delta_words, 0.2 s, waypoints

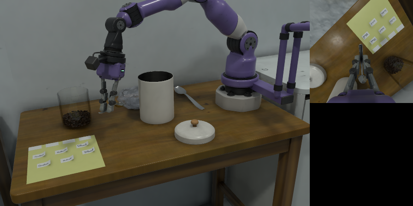R -138 317 739, -17 96 -22, -94 -9 33, 7. Camera 419, -2 39 92, 100 4 0

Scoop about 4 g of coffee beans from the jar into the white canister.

R left 28 up 15 away 15 tipnear 6 cw 6 tipleft 3 close 7
